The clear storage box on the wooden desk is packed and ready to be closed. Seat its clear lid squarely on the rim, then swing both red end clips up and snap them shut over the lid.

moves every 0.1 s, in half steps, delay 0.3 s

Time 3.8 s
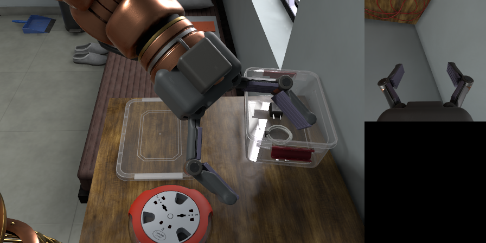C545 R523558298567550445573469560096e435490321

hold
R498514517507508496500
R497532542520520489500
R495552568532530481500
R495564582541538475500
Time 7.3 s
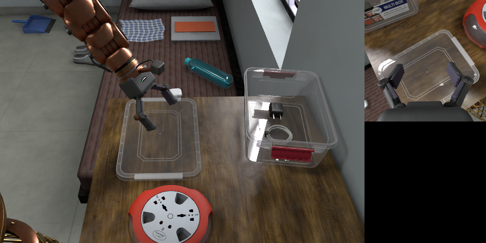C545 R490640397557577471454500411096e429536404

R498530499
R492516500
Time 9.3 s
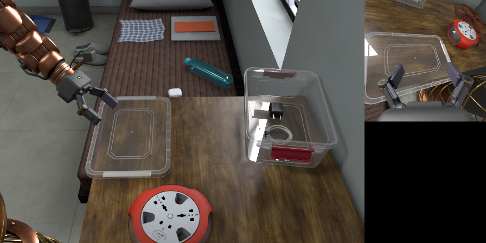C545 R452637398575555464485461409096e387546414

R442500501436470492500
R445510502436472492500
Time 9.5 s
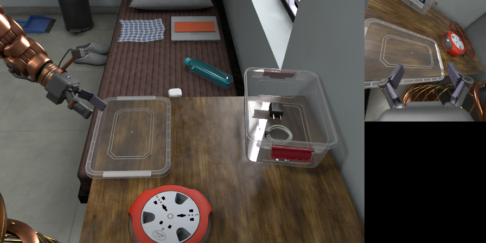C545 R446636399581544462494441420096e379550417

R451524503436474492500
R464546504440480493500
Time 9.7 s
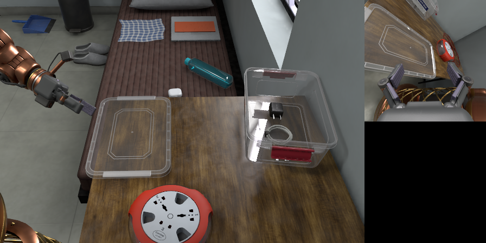C545 R440636399587532462501423436096e371557419

R478566502446484492500
R487574499454488492500
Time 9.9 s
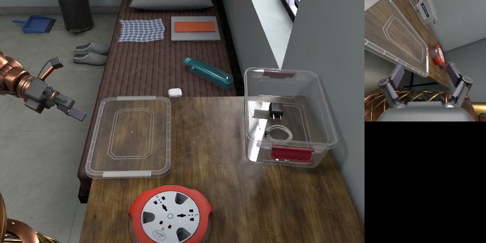C545 R434637399591521465504410456096e362564420

R492568500465492493500
R496550499476496496500
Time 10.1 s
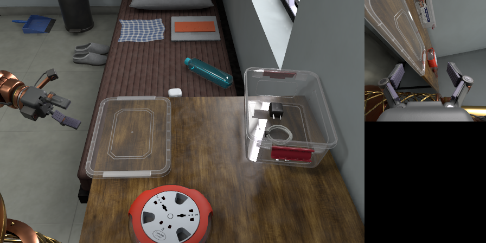C545 R430643400594511468504403477096e356575421

R498524501
hold
